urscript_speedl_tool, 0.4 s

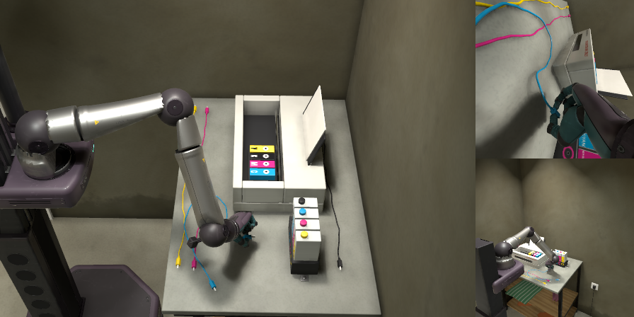R 35 1415 997, 54 84 -1, 1 0 100, 2, tips 18 34 107, 20 57 108, 6 46 62, -11 44 55, -22 43 50. Base. Camera 1448, 0 73 69, 100 0 0

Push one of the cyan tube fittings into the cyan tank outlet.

speedl(in_tool([-0.028, 0.002, 0.017, 0.01, -0.02, 0.02]), a=5)
rq_move(255)
set_thumb([0.000, 0.000, 0.000])
set_index([0.000, 0.000, 0.000])
set_middle([0.000, 0.000, 0.000])
set_ring([0.001, -0.001, 0.003])
set_little([0.000, 0.000, 0.000])
set_base([0.000, 0.000, 0.000])
